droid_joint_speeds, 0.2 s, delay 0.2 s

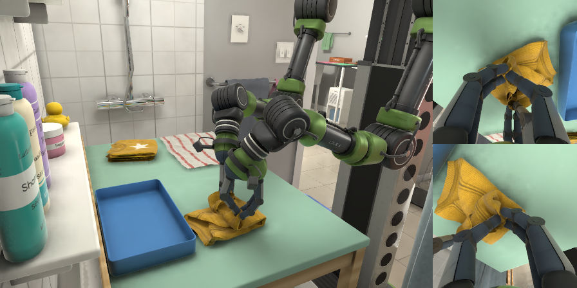R joints -27 21 88 22 -72 152, 568 79 860, -1 5 -100, -55 -83 -4, 0, tips 0 -14 143, 12 1 146, -12 2 146. L joints 0 10 103 19 -76 158, 580 180 861, 0 -5 -100, 91 -42 2, 0, tips 0 9 144, 12 -3 146, -12 -4 147. Torso joints 602. Base. Camera 895 693 1238, -41 -85 -34, -91 42 3

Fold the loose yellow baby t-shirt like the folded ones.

[0.00, 0.01, -0.01, 0.00, 0.00, 0.00, 1.00, 0.000, 0.000, 0.000, 0.000, 0.000, 0.000, 0.000, 0.000, 0.000, 0.00, 0.01, -0.01, 0.00, 0.00, 0.00, 1.00, 0.000, 0.000, 0.000, 0.000, 0.000, 0.000, 0.000, 0.000, 0.000, 0.000, 0.000, 0.000, 0.00]
